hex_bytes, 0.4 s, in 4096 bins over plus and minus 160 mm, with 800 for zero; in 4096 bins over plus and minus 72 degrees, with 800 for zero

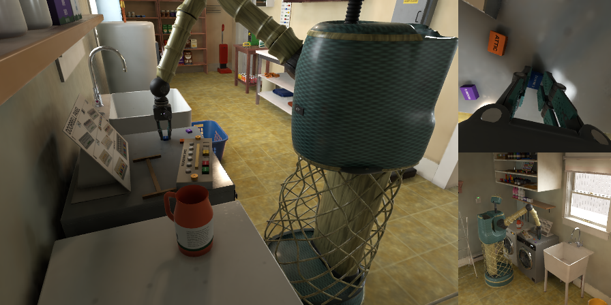R -305 544 1190, 0 100 1, -97 0 -25, 23. Base. Camera 573, 0 47 88, 100 -1 0

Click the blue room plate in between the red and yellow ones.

96074C54A7FE804819FF8800800800
